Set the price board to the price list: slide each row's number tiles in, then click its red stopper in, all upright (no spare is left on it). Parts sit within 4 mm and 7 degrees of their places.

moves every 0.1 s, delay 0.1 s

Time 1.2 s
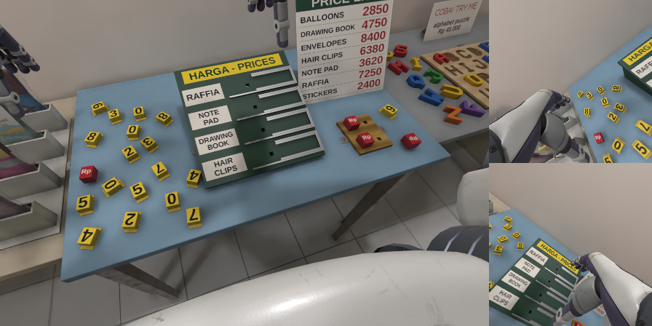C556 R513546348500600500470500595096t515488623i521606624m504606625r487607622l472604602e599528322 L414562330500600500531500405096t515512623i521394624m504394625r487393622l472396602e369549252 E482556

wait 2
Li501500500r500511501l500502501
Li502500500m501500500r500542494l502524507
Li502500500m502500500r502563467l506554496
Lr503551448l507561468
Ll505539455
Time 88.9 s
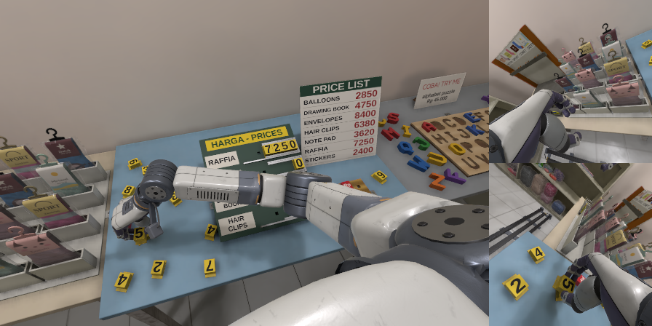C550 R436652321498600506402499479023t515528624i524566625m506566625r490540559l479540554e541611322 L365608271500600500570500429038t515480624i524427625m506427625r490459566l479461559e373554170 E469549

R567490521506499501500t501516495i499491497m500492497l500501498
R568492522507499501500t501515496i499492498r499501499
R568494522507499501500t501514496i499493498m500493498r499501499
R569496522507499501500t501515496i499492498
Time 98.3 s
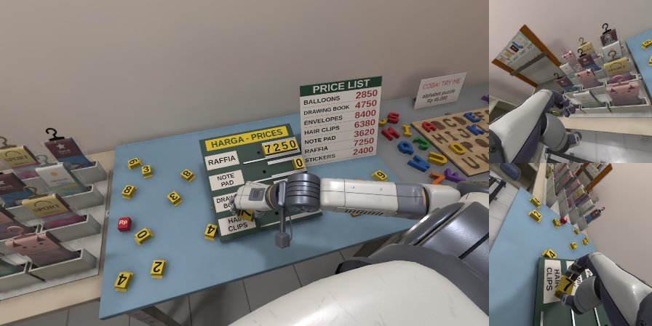C550 R506651333493597522407485535030t515525624i523569625m506569625r490542556l478542551e612596297 L365607271500600500570500429038t515480624i524427625m506427625r490459566l479461559e373554170 E469549

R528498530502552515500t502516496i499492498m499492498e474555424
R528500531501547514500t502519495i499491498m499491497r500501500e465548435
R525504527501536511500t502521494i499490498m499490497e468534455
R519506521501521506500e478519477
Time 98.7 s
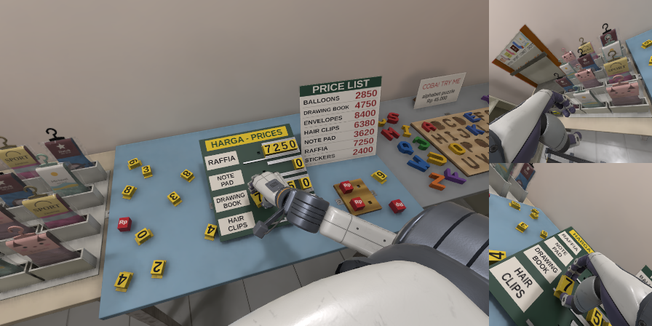C550 R516649346490595531457468584030t515525624i523569625m506569625r490543556l478542551e604615269 L365607271500600500570500429038t515480624i524427625m506427625r490459566l479461559e373554171 E469549

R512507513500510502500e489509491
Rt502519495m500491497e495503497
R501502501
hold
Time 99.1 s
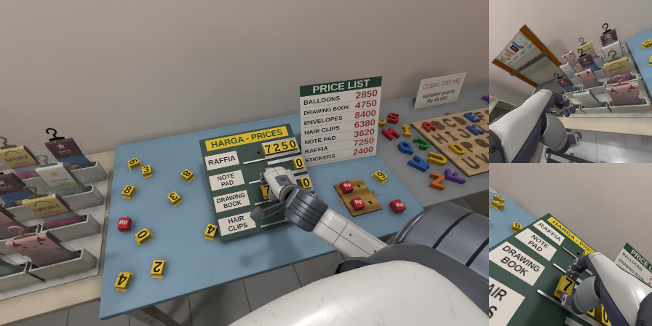C550 R522651351491594533476466591029t515525624i523569625m506569625r490543556l478542551e599620263 L365607271500600500570500429038t515480624i524427625m506427625r490459566l479461559e373554170 E469549

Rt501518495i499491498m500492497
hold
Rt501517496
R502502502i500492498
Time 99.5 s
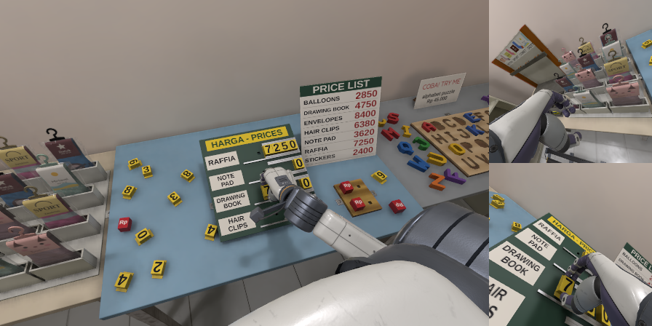C550 R522651351491594533476466591030t515525624i523569625m506569625r490543556l478542551e599620263 L365608271500600500570500429038t515480624i524427625m506427625r490459566l479461559e373554170 E469549

R505505504
R506507505
R505508504
R504507502
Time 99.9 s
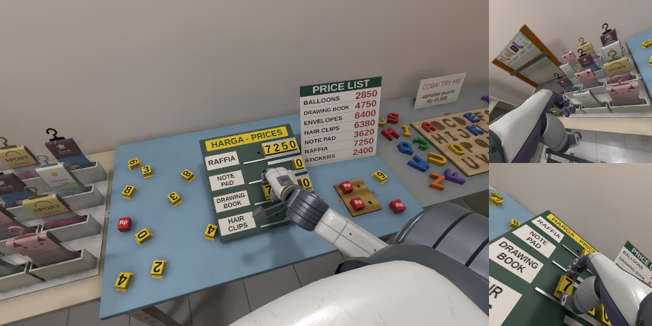C550 R524654353491594533476466591030t515524624i524569625m506569625r490543556l478542551e599620263 L365608271500600500570500429038t515480624i524427625m506427625r490459566l479461559e373554170 E469549

R504504500
R506504500500500500500
R508503502
R512503504
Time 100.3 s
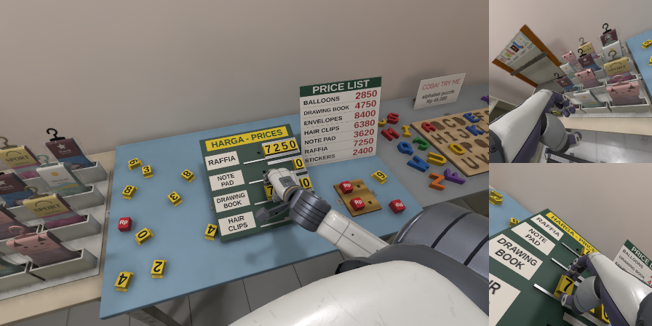C550 R525654353491594534476465591030t515524624i524569625m506569625r490543556l478542551e600619263 L366608271500600500570500429038t515480624i524427625m506427625r490459566l479461559e373554171 E469549

R515502505
R520502506
R524502508
R526502508e519483502
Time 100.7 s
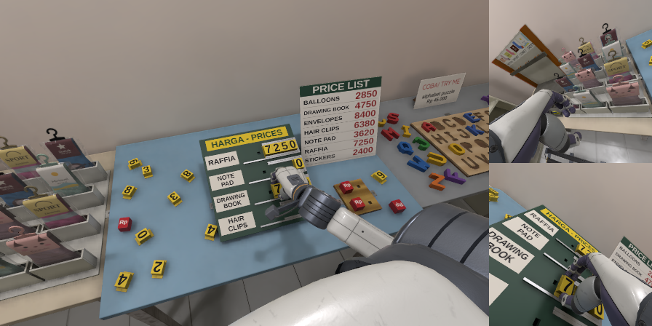C550 R533654355491594533476465591030t515524624i524569625m506569625r490543556l478542551e606614262 L366608271500600500570500429038t515480624i524427625m506427625r490459566l479461559e373554171 E469549

R523502507
R516502505t501509498i499496499m500496499
R508502503t500499500i500499500m500499500
Rt500498500i500502500m500502500
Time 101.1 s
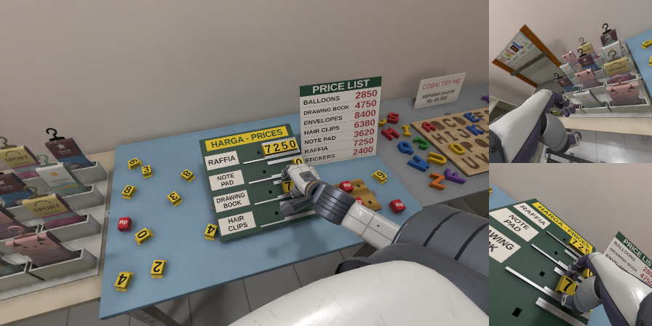C550 R539654357491594533476465591030t515524624i524569625m506569625r490543556l478542551e611610262 L365607271500600500570500429038t515480624i524427625m506427625r490459566l479461559e373554171 E469549

Rt500497500i500503500m500503500
hold
hold
R498497498t500496500i500505500m500505500r500500503l500498502
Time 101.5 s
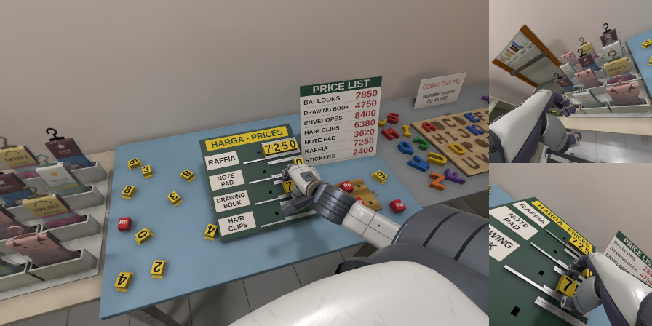C550 R540654357491594533476466591036t515521624i524572625m506572625r490543556l478542551e611610262 L365607271500600500570500429038t515480624i524427625m506427625r490459566l479461559e373554170 E469549

R494490492t500496500r500500504l501498506
R484486485500496499500i500504500r500496505l500499504
R469487477500490496500r500498505l500499502
R456490472499482493500r500500503l500500502
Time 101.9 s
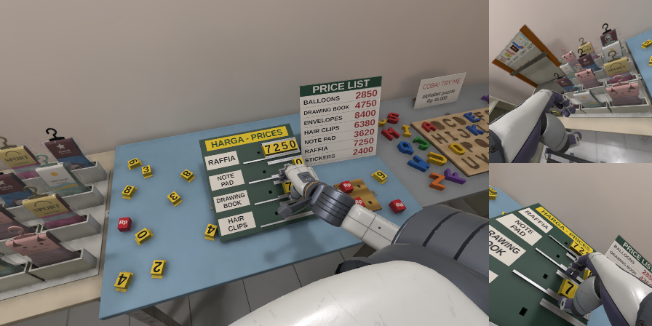C550 R535651353491594533472466590045t515517624i524576625m506576625r490541561l478540556e611610262 L365607271500600500570500429038t515480624i524427625m506427625r490459566l479461559e373554171 E469549

R449494470499475491500r500501503e501494537
R449497471499470490500r500500502
R450500472498467489500l500500502
R449501473498464489500r500499501
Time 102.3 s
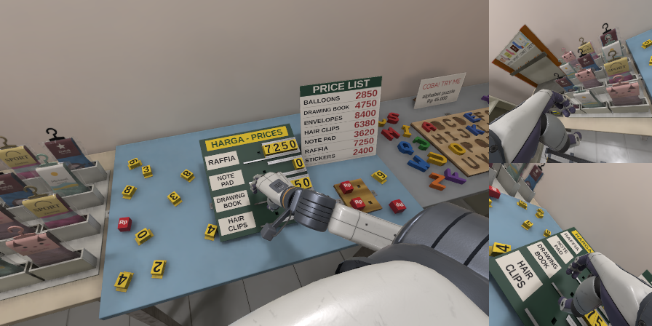C550 R512648340493596528433474570045t515517624i524577625m506576625r490541565l478540558e610607280 L365607271500600500570500429038t515480624i524427625m506427625r490459566l479461559e373554170 E469549

R451503474497462489500r500499501
R451504474497460489500l501500501
R452504476497460490500r500500501
R452504476497459491500
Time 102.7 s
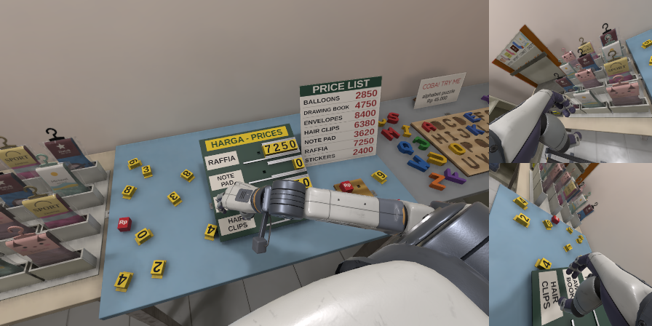C550 R495650330495597522406488532045t515517624i524577625m506576625r490540566l479539559e604606297 L365607271500600500571500429038t515480624i524427625m506427625r490459566l479461559e373554170 E469549

R452504476496458491500
R452504476496458492500
R451504477496458493500
R450505476495458494500e431506526
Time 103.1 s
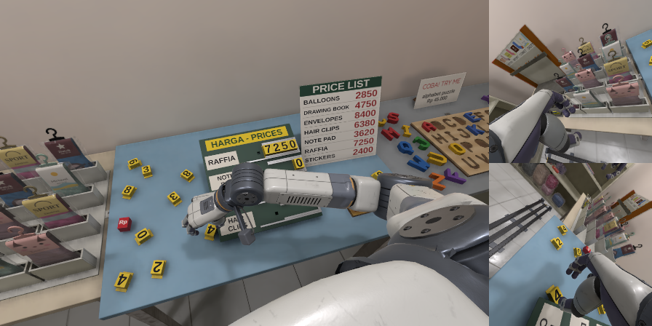C550 R476652320496599515403500475045t515517624i524577625m506576625r490540566l479539559e585607315 L365607271500600500571500429038t515480624i524427625m506427625r490459566l479461559e373554170 E469549

R450505475495459494500e426505519
R450505474496460495500e422503512
R450505475496462496500
R449506475496464497500
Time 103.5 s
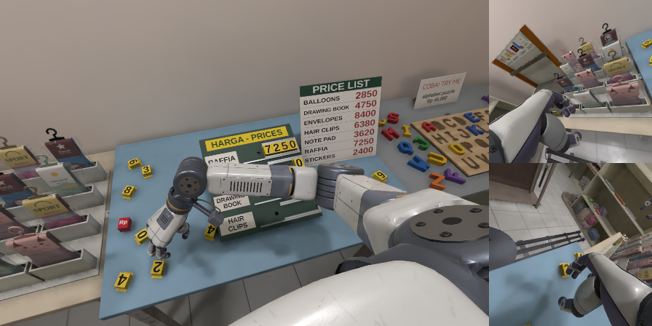C550 R453655309498600507437504422045t515517624i524577625m506576625r490540566l479539559e547608325 L365608271500600500571500429038t515480624i524427625m506427625r490459566l479461559e373554170 E469549

R447507474496465498500
R448508474497469498500
R451509474497475499500
R459509478498482499500e439481479
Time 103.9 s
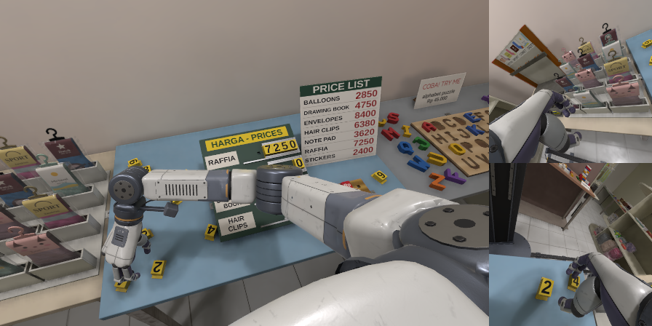C550 R432658298500600501477501403045t515517624i524577625m506576625r490540566l479539559e514604318 L366608271500600500571500429038t515480624i524427625m506427625r490459566l479461559e373554170 E469549

R471509485499491500500e459481487
R484507494e480488495
R494504498
R499501500
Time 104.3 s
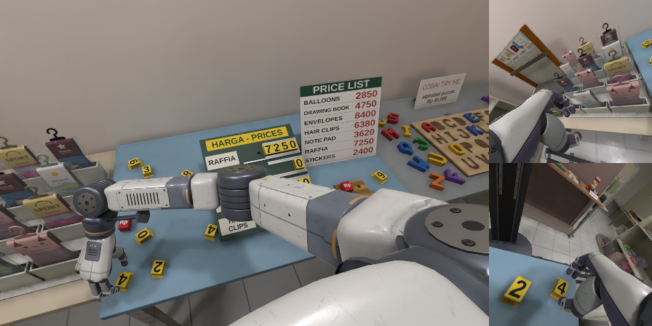C550 R423660294500600500485500401045t515517624i524577625m506576625r490540566l479539559e503599315 L366608271500600500570500429038t515480624i524427625m506427625r490459566l479461559e373554170 E469549

R500500500
hold
R500501500
R500505500
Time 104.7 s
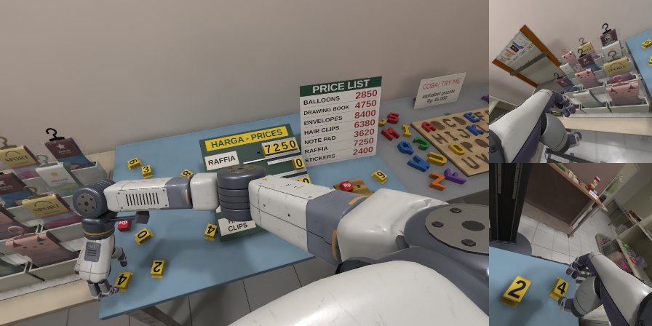C550 R423660294500600500485500401045t515517624i524577625m506576625r490540566l479539559e503599315 L365608271500600500570500429038t515480624i524427625m506427625r490459566l479461559e373554170 E469549

R500510500e497498499
R500514499500499500500e495496499
R499515499e494495499
R499514500t500510499i499496500m500497500r500500499l500500499
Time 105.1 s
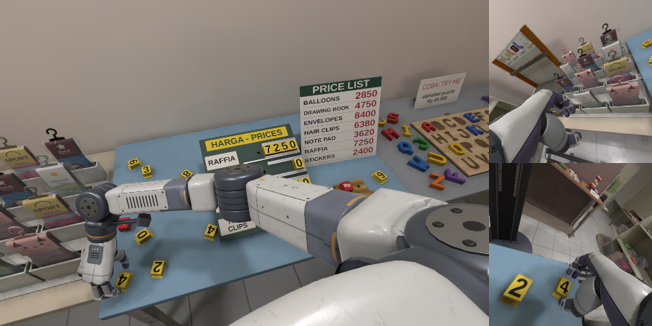C550 R423665294500600500486500401045t515517624i524577625m506576625r490540566l479539559e502598314 L365608271500600500571500429038t515480624i524427625m506427625r490459566l479461559e373554170 E469549

R500509500t500505500i500496500m500496500r499500500l500499500
R500505500t500504500i500495500
Rt500502500i500496500m500496500l500500501
R500500500t500503500i500496500m500496500
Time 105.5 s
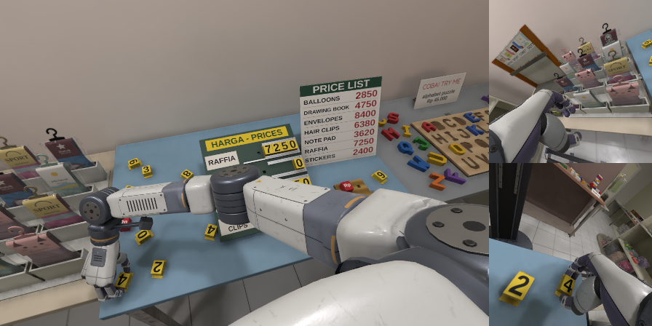C550 R423668294500600500486500401035t515522624i524572625m506573625r490540566l479539559e500598313 L365608271500600500570500429038t515480624i524427625m506427625r490459566l479461559e373554170 E469549

Ri500496500r501500500
Rt500507499l500500499
Rt502521494i499491497m500492497r500500497l500500497
Rt503533488i498485495m500486494r500500497l501500497
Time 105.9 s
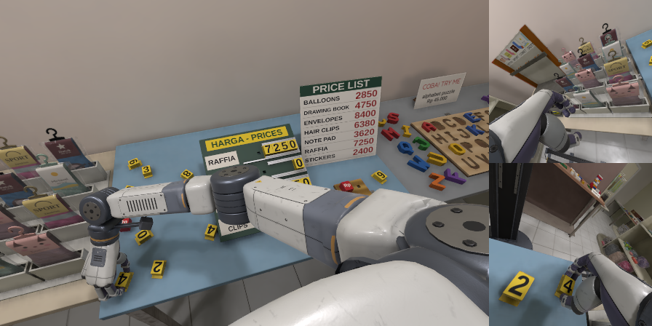C550 R423668294500600500486500401030t515525624i524570625m506570625r490540565l478539559e500598313 L365608271500600500570500429038t515480624i524427625m506427625r490459566l479461559e373554170 E469549

R501498501t503530489r500500497
R504492502i498484496m499485495r500500497l501501497e506495510
R509484506500502500500e514492519
R522479514501509500500t503527491i498485496m499487496r500500497
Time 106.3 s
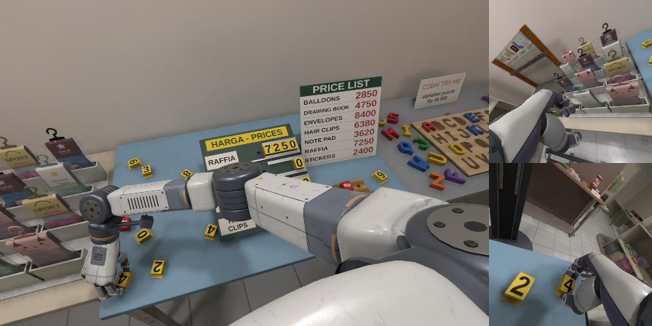C550 R424666294500600500486500401029t515526624i524570625m506570625r490540562l479540556e501598315 L366608271500600500570500429038t515480624i524427625m506427625r490459566l479461559e373554171 E469549

R536477521502517501500t502524493i499486497m500488496r500500497l500500498
R546479526503526502500t502520494i499488497m500490496l500500498
R550481527503533502500t501517495i499490497m500491497r500501497l500500498
R549485526503538503500t501515496i499492498m499493498l500501498
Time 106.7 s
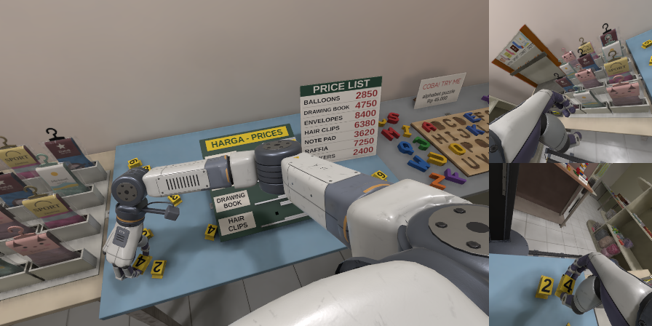C550 R441656304499600505453504412029t515525624i524569625m506570625r490540558l479540553e530596331 L365607271500600500570500429038t515480624i524427625m506427625r490459566l479461559e373554170 E469549

R547487525504541504500t501514497i499493498
R547489525504543505500t502515496i499492498r499501499
R546491524503544506500t502518495i499491498m500492497l500501499
R545492523503544507500t502519495r500501499
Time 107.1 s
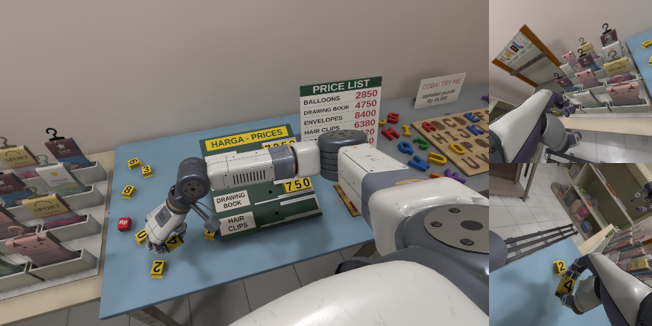C550 R461652315496599512412502453030t515525624i524569625m506569625r490541557l478541551e563594333 L365607271500600500570500429038t515480624i524427625m506427625r490459566l479461559e373554170 E469549

R545492524503545508500t502521494i499490498m500491497r500502499
R544493524503545508500t502522494i499489497m500490497
R544494525503546509500
R544495526503545510500t502521494
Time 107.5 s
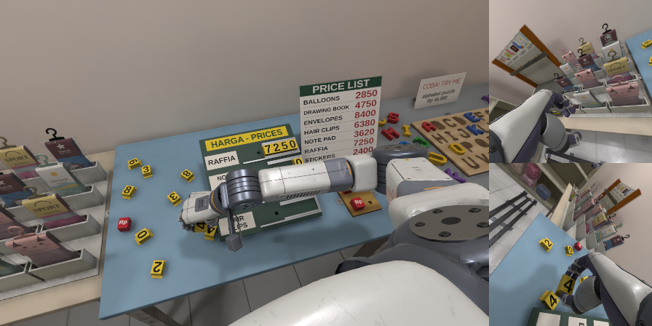C550 R476649323495598518400493506029t515525624i524569625m506569625r490543556l478542551e582596325 L365607271500600500570500429038t515480624i524427625m506427625r490459566l479461559e373554170 E469549

R545495527503545511500t502520494m499491497
R546496527503543511500
R547498528503542511500t502519495i499490498e527499473
R548500529503540511500e524495478
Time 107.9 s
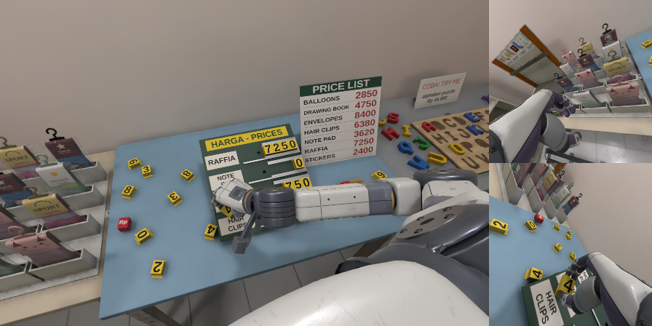C550 R495647334492596525425478562029t515525624i524569625m506569625r490543556l478542551e599598311 L365607271500600500570500429038t515480624i524427625m506427625r490459566l479461559e373554170 E469549

R548501530502537511500t502518495
R547505530501532510500m500492497
R544509530501526509500
R532513523501516505500t501517496i498491498m500493498
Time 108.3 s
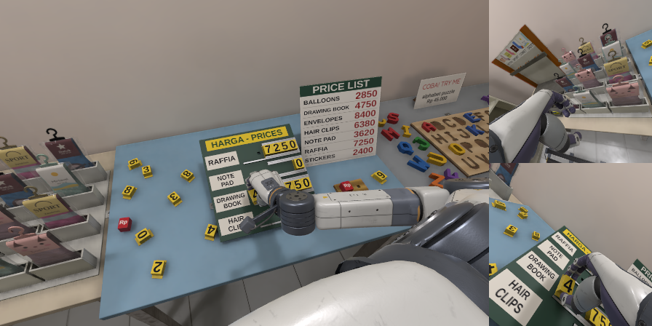C550 R517648348491594532470467589029t516525624i524569625m506569625r490543556l478542551e611593302 L365608271500600500570500429038t515480624i524427625m506427625r490459566l479461559e373554170 E469549

R519513515501507502500t501516496
R509508508
hold
hold
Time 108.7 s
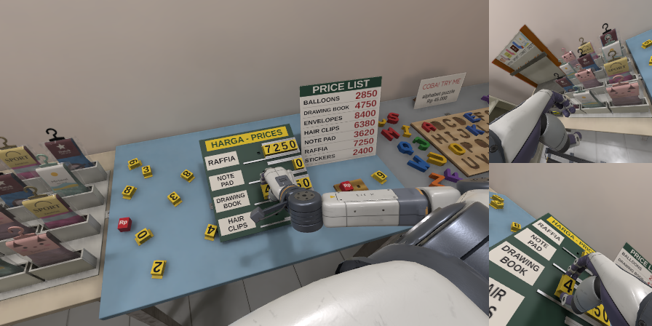C550 R522651352491594533476465591030t515525624i523569625m506570625r490543556l478542551e612591301 L365608271500600500570500429038t515480624i524427625m506427625r490459566l479461559e373554170 E469549

hold
hold
R502504501
R504508503
R505509503
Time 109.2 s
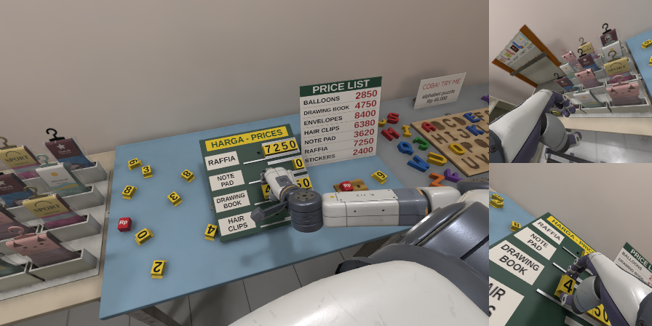C550 R522652352491594533476465591030t515525624i523569625m506570625r490543556l478542551e612592301 L365608271500600500570500429038t515480624i524427625m506427625r490459566l479461559e373554170 E469549

R504508502
R504506501
R505503500
R507501500
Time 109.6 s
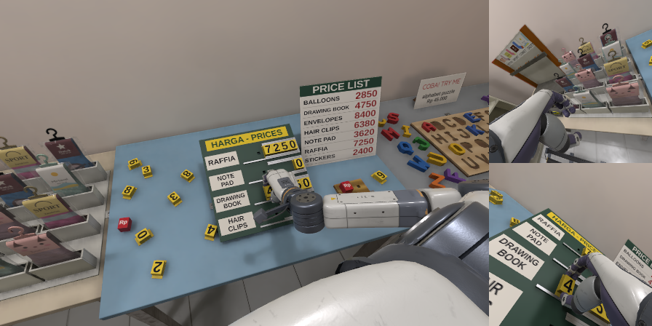C550 R525655353491594533476465591030t515525624i523569625m506570625r490543556l478542551e613591301 L365608271500600500570500429038t515480624i524427625m506427625r490459566l479461559e373554171 E469549

R509500502
R512500503
R513500504
R514500504
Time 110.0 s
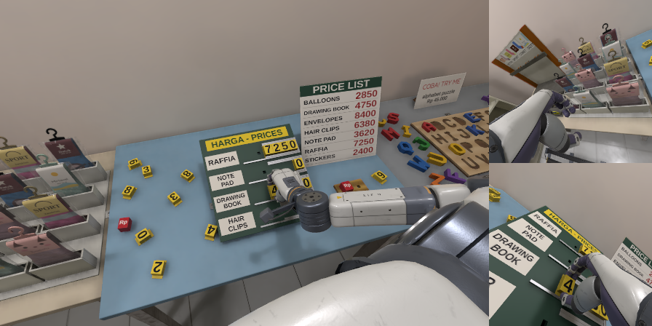C550 R528655353491594533476465591030t515525624i523569625m506570625r490543556l478542551e615588300 L365608271500600500570500429038t515480624i524427625m506427625r490459566l479461559e373554170 E469549

R513500504t501512497i500493498m500494498
R509500502t500504499i500498499m500498499
Rt500499500i500501500m500501500
Rt500497500i499503500m500503500
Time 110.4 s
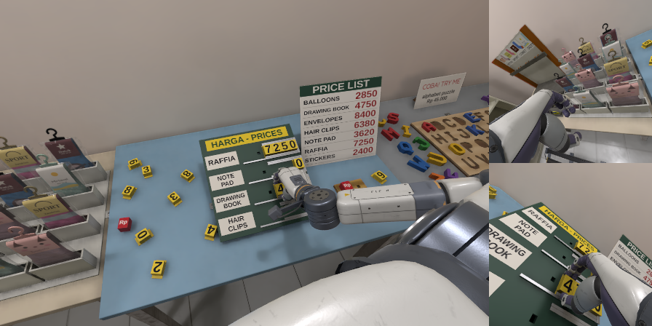C550 R532655355491594533476465591032t516524624i524571625m506571625r490543556l478542551e617583301 L365608271500600500570500429038t515480624i524427625m506427625r490459566l479461559e373554170 E469549

Rm500503500
Ri500502500
R499499500t500495500i500505500m500504500r500498502l500499502
R496493497t500495500i501504500r500499504l500499503
R489487492499499499500m500503500r500497504l501498506e498499505
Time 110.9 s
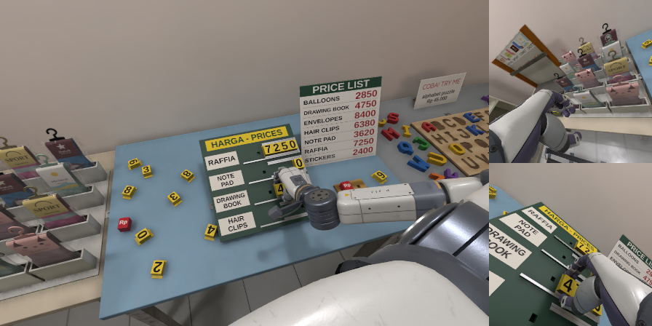C550 R532655355491594533476465591038t515521624i523574625m506574625r490543556l478542551e617583301 L365608271500600500570500429038t515480624i524427625m506427625r490459566l479461559e373554170 E469549

R474485487499495498500r500499506l500499504e492509506
R459487483499488496500r500499503
R448492482498481493500r500500502l500500502
R444497483498474490500r500500502
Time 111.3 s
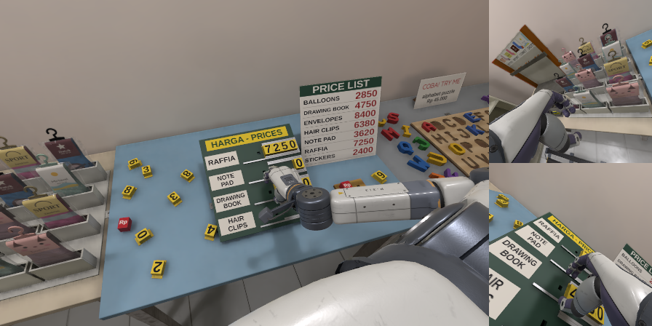C550 R523650350491594532468467589045t515517624i524577625m506577625r490540562l478540556e614586303 L365608271500600500571500429038t515480624i524427625m506427625r490459566l479461559e373554170 E469549

R443500483497469490500
R444502484497467490500r500500502l501500501
R445503486496465490500r500500502l501500501
R447505487496464490500e463502533
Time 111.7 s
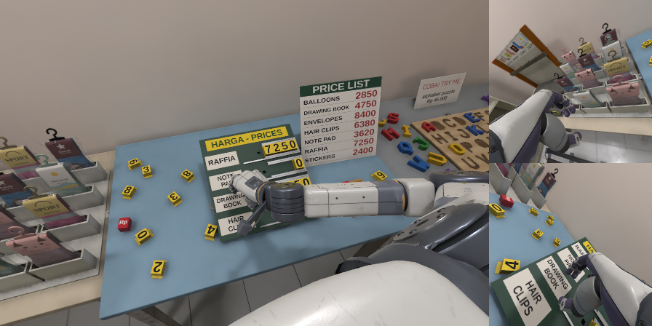C550 R500649343494597525432478570045t515517624i524577625m506577625r490540564l478540558e603596309 L365608271500600500571500429038t515480624i524427625m506427625r490459566l479461559e373554170 E469549

R447506487496462491500l500499501
R448506487495462492500
R448506488494462493500
R447506488494462493500
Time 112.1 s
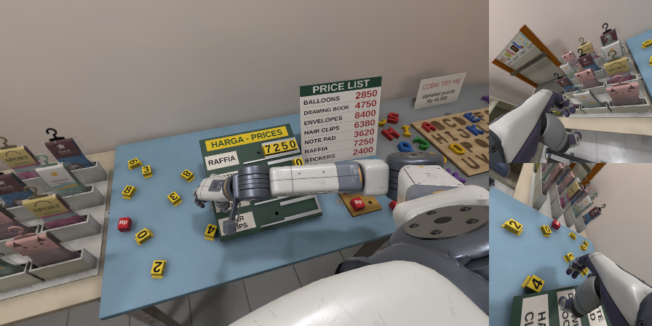C550 R478652337496599517404492527045t515517624i524577625m506577625r490540566l478539559e586597323 L365608271500600500571500429038t515480624i524427625m506427625r490459566l479461559e373554170 E469549

R447506488495464495500
R446507488495464496500
R445508487495466496500
R444508486495468497500
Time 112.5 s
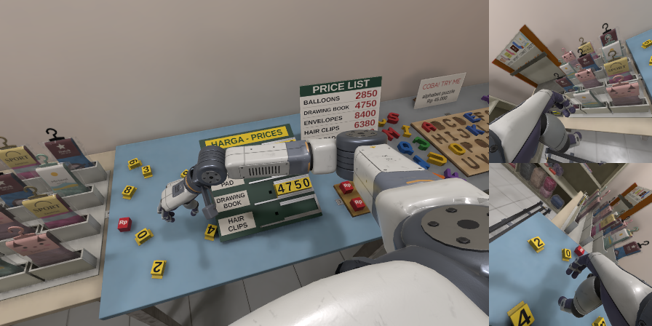C550 R457654332498600508403500475045t515517624i524577625m506577625r490540566l478539559e561593334 L365608271500600500571500429038t515480624i524427625m506427625r490459566l479461559e373554170 E469549

R446509485495473498500
R450509487496478499500
R464510490498487500500
R477509494499494501500
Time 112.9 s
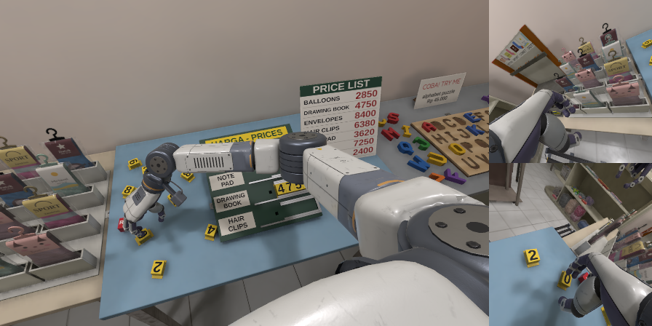C550 R435658326500600501420501440045t515517624i524577625m506577625r490540566l478539559e531595332 L366608271500600500571500429038t515480624i524427625m506427625r490459566l479461559e373554170 E469549

R490507498
hold
hold
R500500500
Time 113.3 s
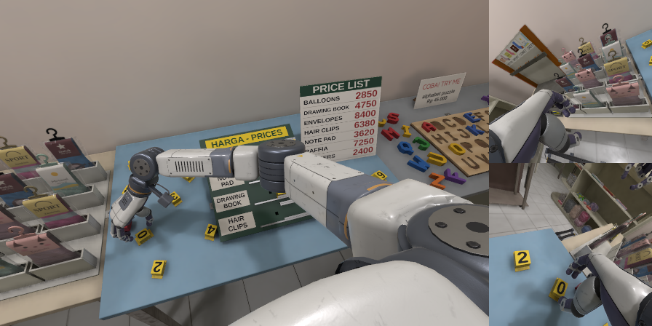C550 R428660325500600500423499436045t515517624i524577625m506577625r490540566l478539559e523596329 L365608271500600500570500429038t515480624i524427625m506427625r490459566l479461559e373554170 E469549

hold
hold
R500505500
R500510500
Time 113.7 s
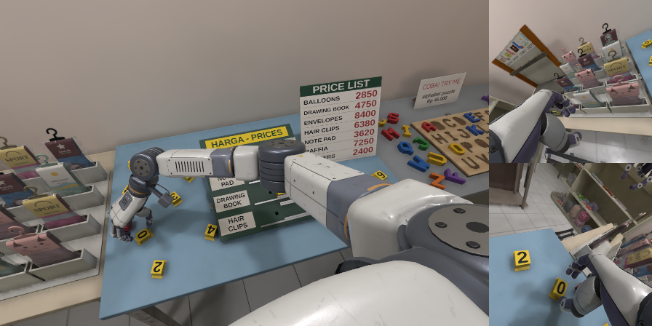C550 R428660325500600500423499436045t515517624i524577625m506577625r490540566l478539559e523596329 L366608271500600500570500429038t515480624i524427625m506427625r490459566l479461559e373554170 E469549

R500514500500499500500
R499515500t500503500i500497500m500497500
R500514500t500509499i500496499m500496499r500500499
R500510500t500504500i500496500m500496500r500500501
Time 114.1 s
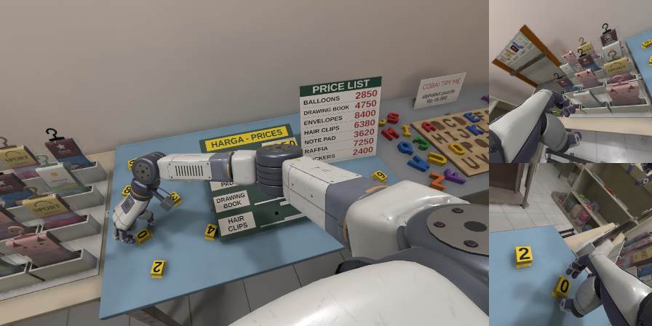C550 R428666325500600500424499435042t515518624i524575625m506575625r490540566l478539559e521599327 L365608271500600500571500429038t515480624i524427625m506427625r490459566l479461559e373554170 E469549

R500505500t500503500i500496500m500496500r500500501
Rt499502501i500497501m500496501
Ri500496500m500496500
Rt499500500i500499500m500500501
